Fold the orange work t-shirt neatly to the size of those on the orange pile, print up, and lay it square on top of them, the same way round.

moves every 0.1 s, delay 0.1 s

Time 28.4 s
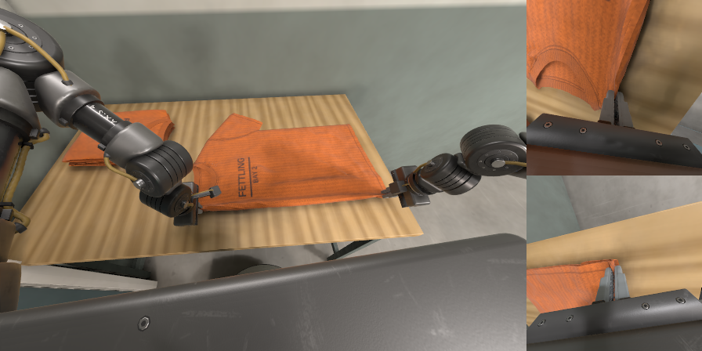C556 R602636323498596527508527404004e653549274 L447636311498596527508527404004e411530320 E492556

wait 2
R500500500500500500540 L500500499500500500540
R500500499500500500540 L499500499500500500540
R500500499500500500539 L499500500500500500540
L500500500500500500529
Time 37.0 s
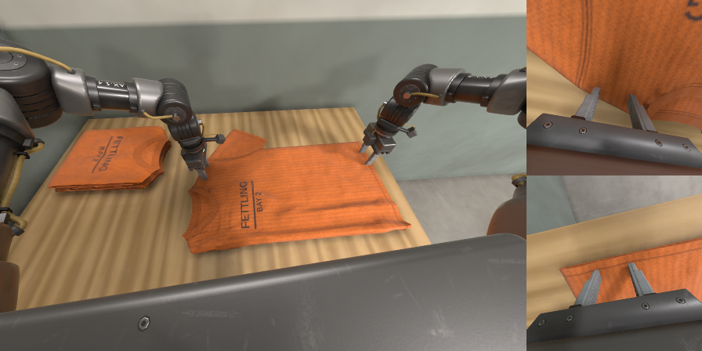C556 R599638364500600500509500400049e627541317 L446638349500600500509500400050e402537319 E492556

hold
R500500500
hold
hold
hold
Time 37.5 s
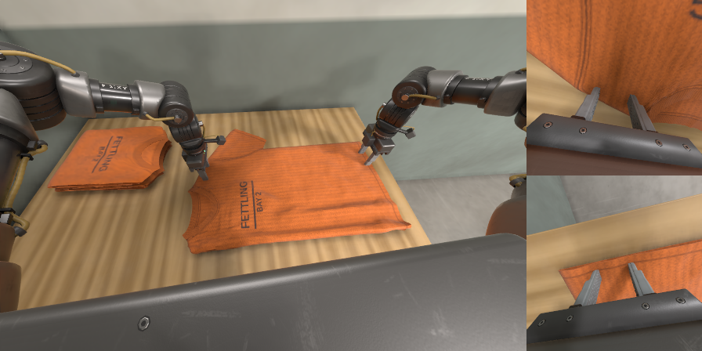C556 R599639365500600500509500400049e626542317 L446639349500600500509500400050e402538319 E492556

R500501500 L500501499
R500502500 L500503499
R500503500 L500503500
R500503500 L500503500
R500503499 L500503500
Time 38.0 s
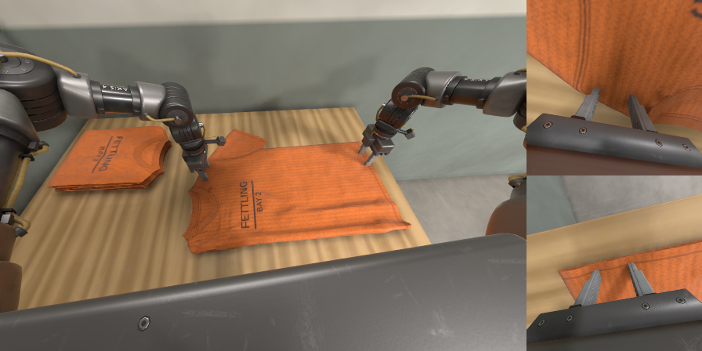C556 R599639365500600500509500400049e626543317 L446640349500600500509500400050e402539319 E492556

R500503499 L500503500
R500503500
R500503500 L500503500
hold
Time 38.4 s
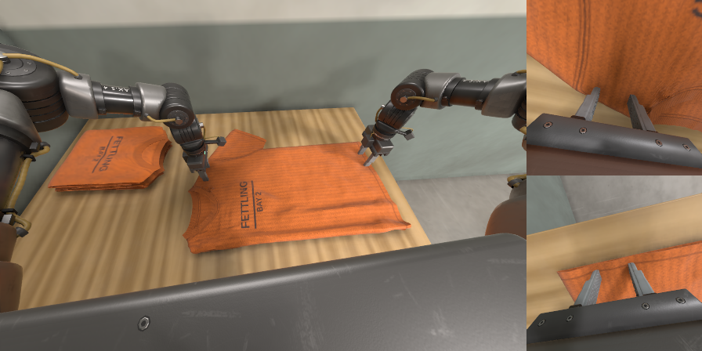C556 R599640365500600500509500400049e626543318 L446640350500600500509500400050e403539320 E492556

hold
R500503500499500500497 L500503500500500500497
hold
hold
R500503500500500500497 L500503500500500500497
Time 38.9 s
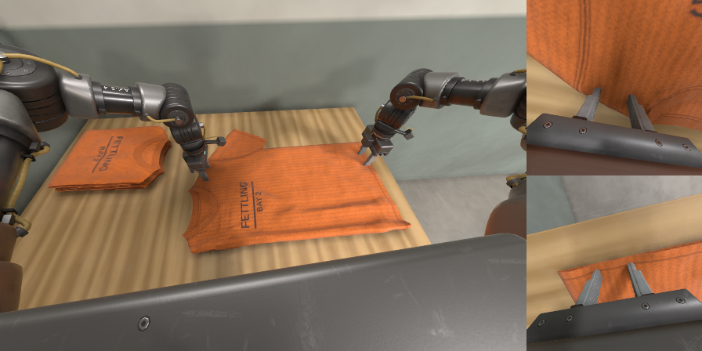C556 R599640365500600500509500400046e626543318 L446640350500600500509500400047e402539320 E492556

hold
R500503500500500500497 L499503501500500500497
hold
R500503500500500500497 L499503501500500500497
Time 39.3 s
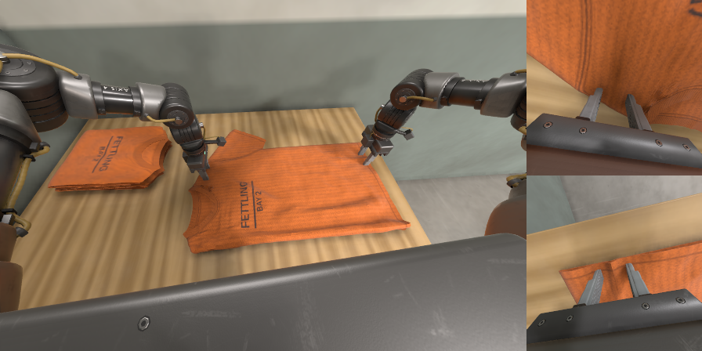C556 R599640365500600500509500400041e626543318 L446640350500600500509500400042e402539320 E492556

hold
R500502500500500500497 L500503500500500500497
hold
R500503500500500500497 L500503501500500500497
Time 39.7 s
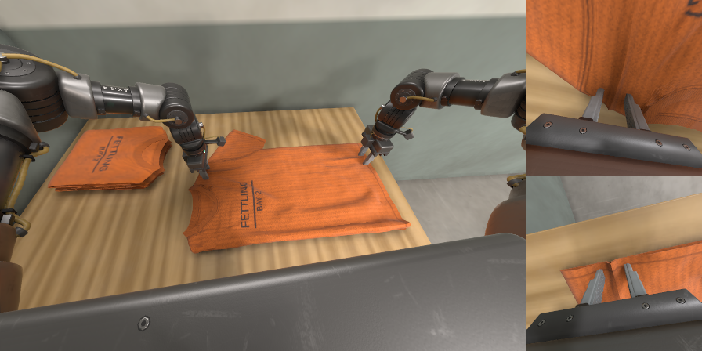C556 R599640365500600500509500400036e626543318 L446640349500600500509500400036e402539320 E492556

hold
R500503500499500500497 L500503500500500501497
hold
R501503500500500500497 L499503501500500500497
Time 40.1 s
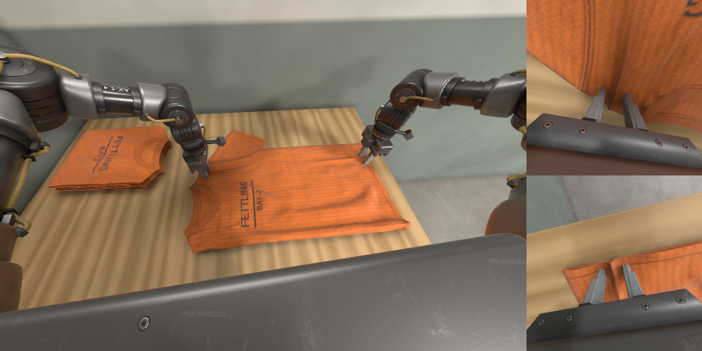C556 R599640365500600500509500400031e626543318 L446640350500600500509500400031e403539320 E492556

hold
R500503500500500500497 L499503500500500500497
hold
R500503500499500500497 L500503501500500500497
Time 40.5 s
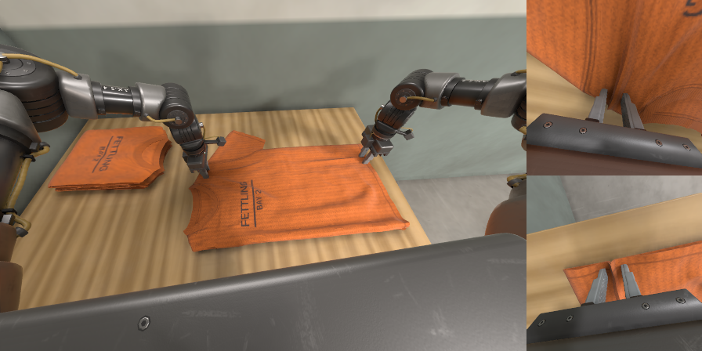C556 R599640365500600500509500400026e626543318 L446640350500600500509500400025e402539320 E492556

hold
R501503500500500500497 L500503501500500500497
hold
R501503500500500500497 L500504500500500500497
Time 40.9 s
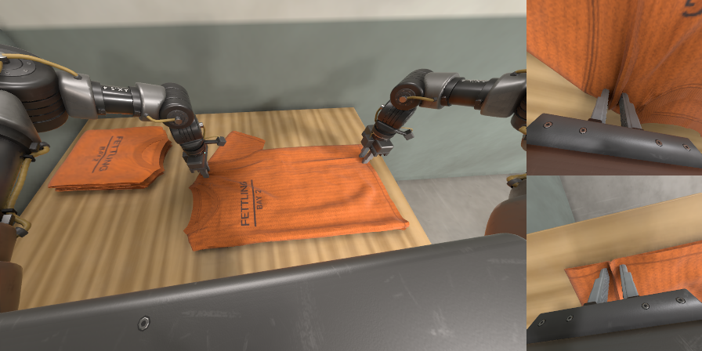C556 R599640365500600500509500400021e626543318 L446640350500600500509500400020e402539320 E492556

hold
R500503501500500500497 L499503500500500500497
hold
R500503500499500500497 L500503501500500501497
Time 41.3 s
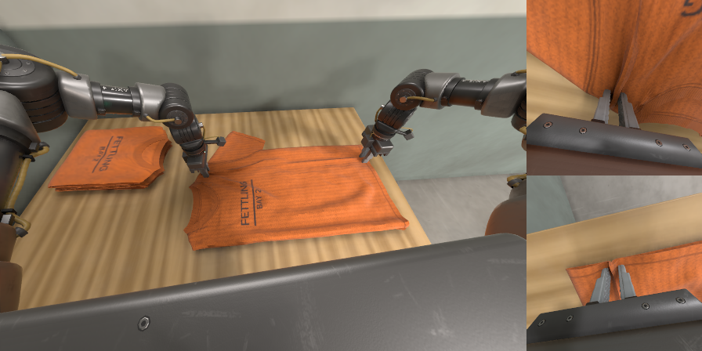C556 R599640365500600501509501400016e626543318 L446640350501600500509500400015e402539320 E492556

hold
R501504500500500500497 L500504501500500500497
hold
R501503500500500500497 L499503500500500500497
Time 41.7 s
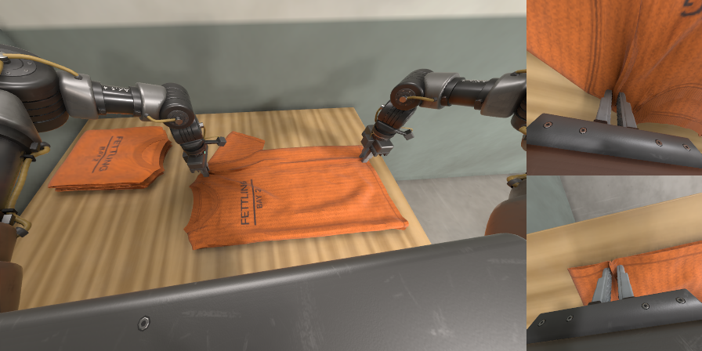C556 R599640365500600500509500400012e626543318 L446640350500600500509500400011e402539320 E492556

hold
R500503500499500500497 L499503501499500500497
R500503500
hold
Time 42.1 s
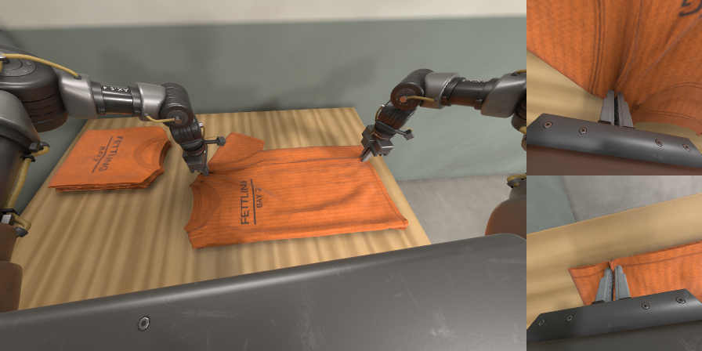C556 R599640365500600500509500400005e626543318 L446640350501600500509500400003e402539320 E492556

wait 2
R501503500500500500507 L500504501500500501507
hold
L499503500
hold
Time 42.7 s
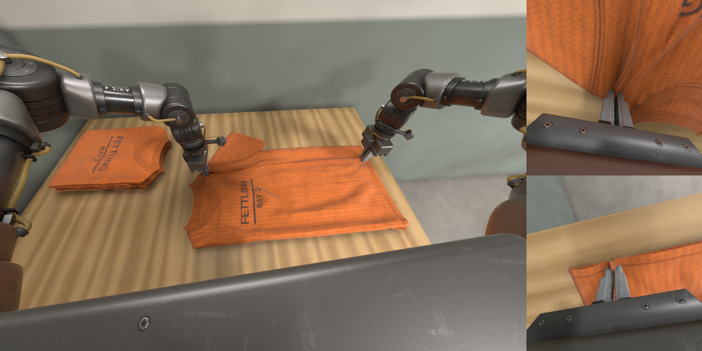C556 R599640365500600500509500400005e626543318 L446640350500600500509500400004e403539320 E492556

hold
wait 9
R500503500500500499490 L500504501500500500490
hold
hold
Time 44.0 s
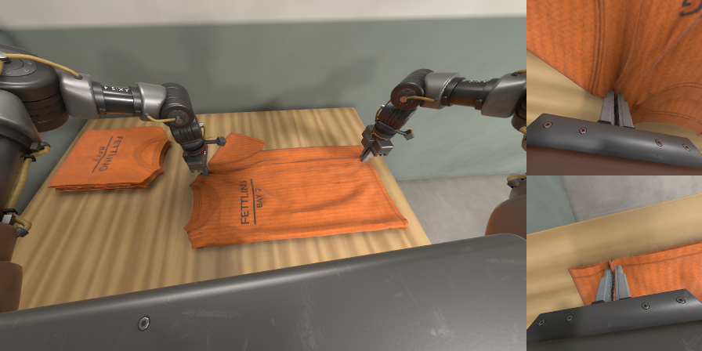C556 R599640365500600500509500400005e626543318 L446640350500600500509500400004e403539320 E492556

R501503500499500500500 L499503500
R501500498498500500500 L499500499499500500500
R501496496 L500496497498499500500
R501491495497499499500 L500492495497499500500
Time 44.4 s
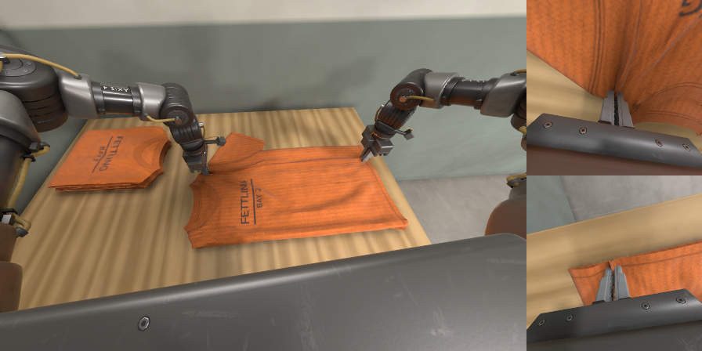C556 R599640365500600499509499400004e626543318 L446640349500600500509500400003e402539320 E492556

R501488495497499499500 L500489494497500500500
R500489495497500500500 L500489495498500500500
R500491496498500500500 L500491496498500500500
R500494498 L500494497
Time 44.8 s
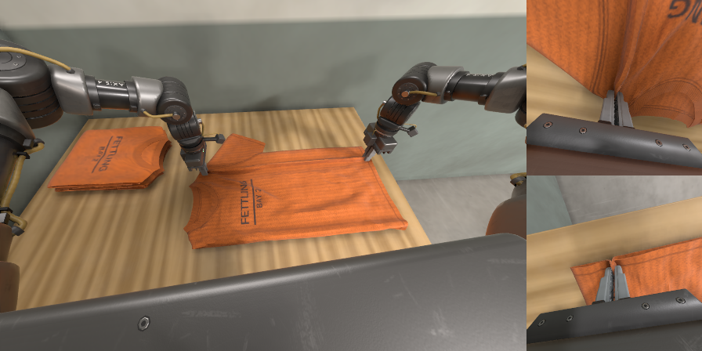C556 R599636363501600496510496401004e626541317 L446636347500600496510496401003e402537319 E492556

R500498499499500500500 L500498499499500500500
hold
hold
hold
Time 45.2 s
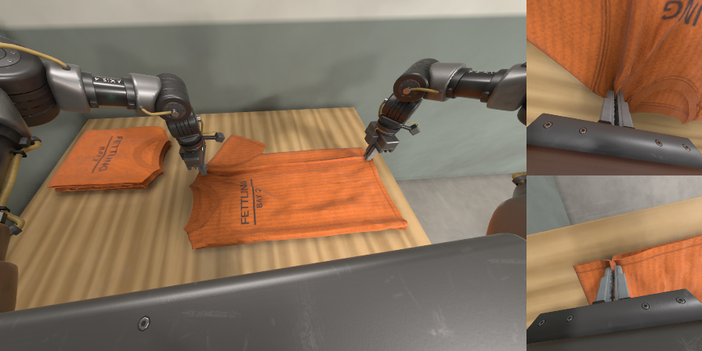C556 R599634362501600494510494401004e626540317 L446634347500600495510495401003e402536319 E492556

hold
hold
Re499497501 Le501498501
Re499495502 L500501500e502496501
R500501500e498494502 Le502496502
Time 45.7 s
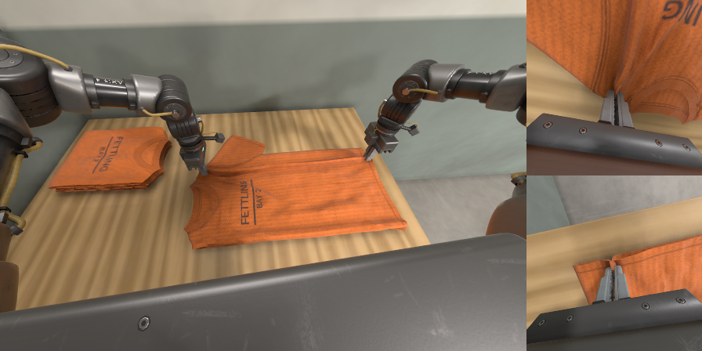C556 R599636362501600494510494401004e625541317 L446636347500600495510495401003e402537319 E492556

Re498494502 Le501497502
Re498492503 Le501496502
Re498492503 Le502495502
Re497491503 Le503495502
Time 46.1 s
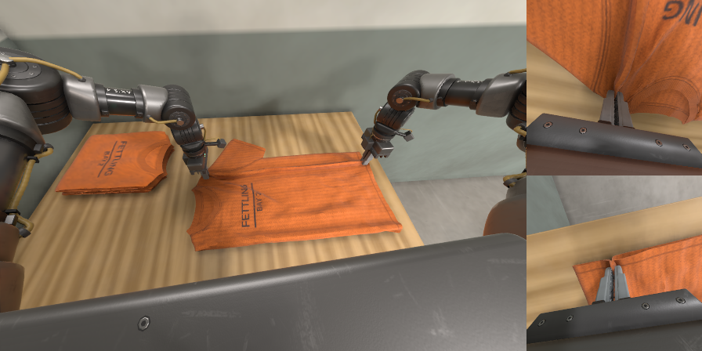C556 R599643362501600494509494401004e625545319 L446643347500600495510495401003e403542320 E492556

Re497492503 Le503495502
Re496491503 Le503494502
Re496490504 Le504494502
Re496492503 Le504494501
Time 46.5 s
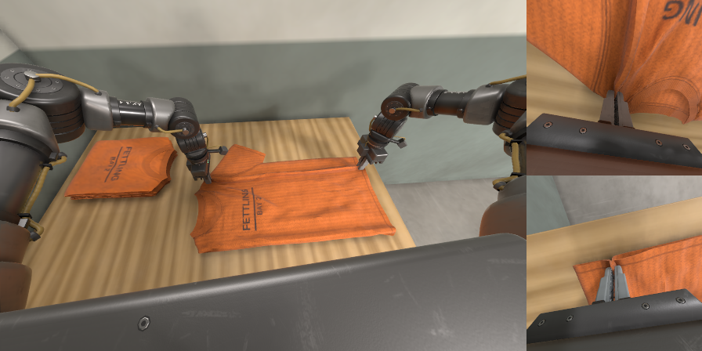C556 R599651362501600494510494401004e623550320 L446651347500600495510495401003e404548320 E492556

Re496492503 Le504494501
Re495491503 Le503494500
Re495491503 Le504495500
Re495492503 L500500499e504495500
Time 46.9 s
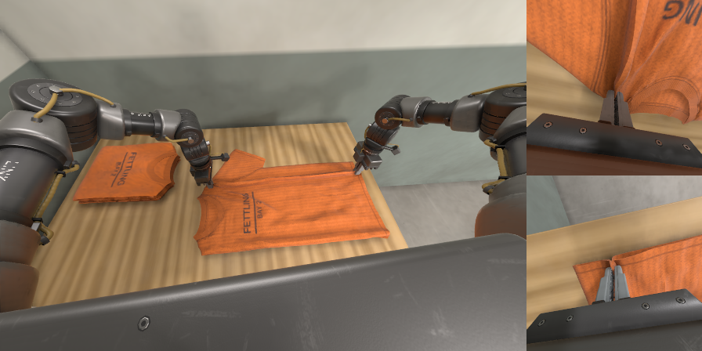C556 R599660362501600494509494401004e621554321 L446660347500600495510495401003e406554321 E492556

Re495493502 Le504494500
R500499500e496494502 Le503495500
Re497495501 L500499500e502496500
Re498496501 Le502498499
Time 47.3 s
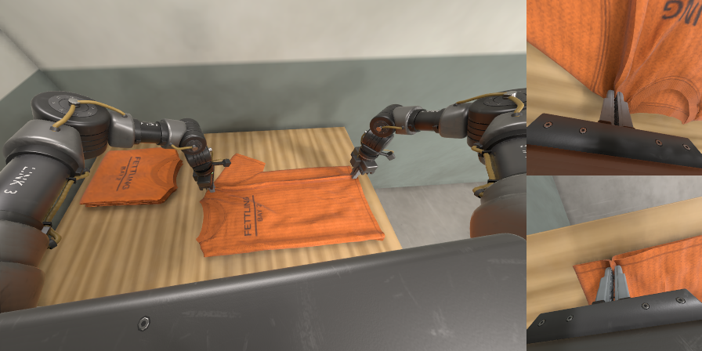C556 R599667362501600494510494401004e619558323 L446667346500600495510495401003e408559321 E492556

hold
R500499499
hold
hold
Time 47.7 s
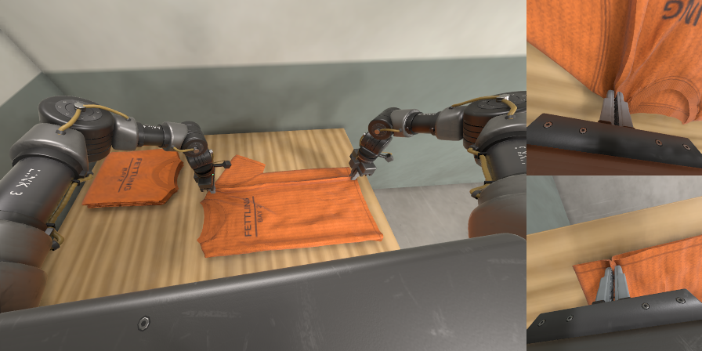C556 R599669362501600494510494401004e618560323 L446669346500600495510495401003e408561321 E492556

hold
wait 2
R500497498 L500497497
R501495495 L500495495499500500500
R501492492499500499500 L500492492
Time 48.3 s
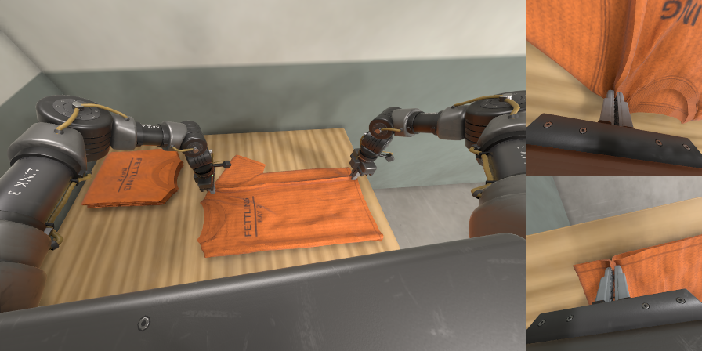C556 R599668361501600494509494401004e619559322 L446668346500600495510495401003e408560321 E492556

R501490489498500499500 L501489489498500500500
R501488486498500500500 L501487487498500500500
R501485484497500500500 L501486485497500500500
R501483482497500500500 L501483481497500500500
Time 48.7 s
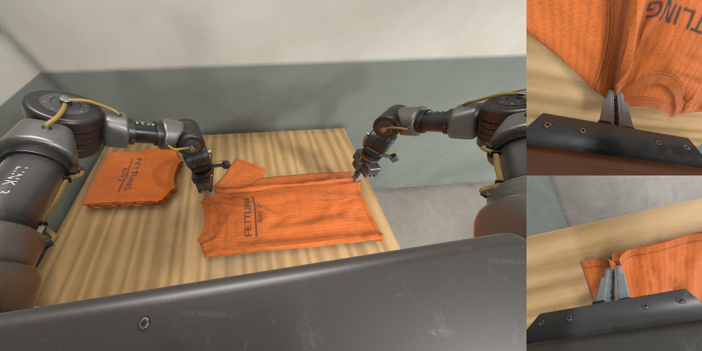C556 R600664356501600492509492401004e622557320 L446664341500600492510492401003e406557320 E492556

R502481480497500500500 L501480480497500499500
R502480479497500500500 L501480479497500499500
R502480478496500500500 L501480478496500500500e494485499
R502480478496500499500 L502480479496500500500e496483499
